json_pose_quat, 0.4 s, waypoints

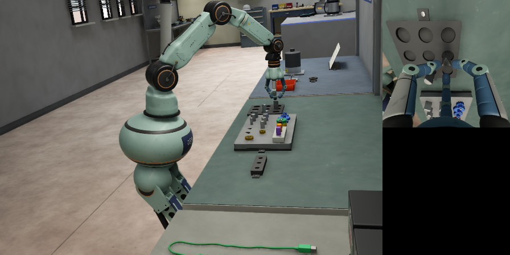R 431 361 55, -1 0 -100, 86 -51 -1, 26, tips 0 -21 146, 19 11 146, -18 11 147. Base. Camera 627 -1763 572, -28 92 -29, 96 26 -11
{"arm": {"position": [0.431, 0.361, 0.055], "rotation": [0.001, -0.870, -0.493, 0.004], "gripper": 0.026, "thumb": [0.000, -0.021, 0.146], "index": [0.019, 0.011, 0.146], "middle": [-0.018, 0.011, 0.147]}, "base": [0.000, 0.000, 0.000]}

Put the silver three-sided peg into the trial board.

{"arm": {"position": [0.431, 0.362, 0.031], "rotation": [0.000, -0.868, -0.497, 0.005], "gripper": 0.018, "thumb": [0.000, -0.015, 0.146], "index": [0.015, 0.009, 0.146], "middle": [-0.013, 0.007, 0.147]}}
